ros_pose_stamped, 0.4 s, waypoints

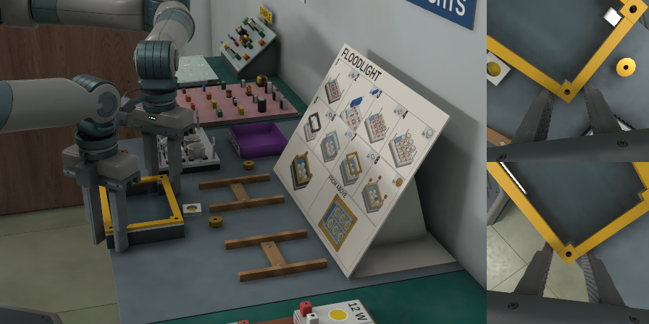R 585 -231 16, 1 1 -100, 97 -25 0, 41. L 600 -11 16, -1 0 -100, -97 26 0, 41. Base. Camera 1112 -1188 657, -26 87 -42, 96 27 -2
right_pose: {position: {x: 0.5845, y: -0.2308, z: 0.0158}, orientation: {x: -0.792, y: -0.610, z: -0.004, w: 0.000}}
right_gripper: {position: 0.0407}
left_pose: {position: {x: 0.5997, y: -0.0111, z: 0.0160}, orientation: {x: 0.610, y: -0.792, z: 0.000, w: 0.003}}
left_gripper: {position: 0.0407}
base: {forward: 0.0000, left: 0.0000, turn_left: 0.000}

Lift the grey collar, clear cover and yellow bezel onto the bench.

right_pose: {position: {x: 0.5845, y: -0.2319, z: 0.0157}, orientation: {x: -0.789, y: -0.614, z: -0.008, w: 0.005}}
right_gripper: {position: 0.0547}
left_pose: {position: {x: 0.5997, y: -0.0108, z: 0.0160}, orientation: {x: 0.613, y: -0.790, z: 0.004, w: 0.007}}
left_gripper: {position: 0.0546}
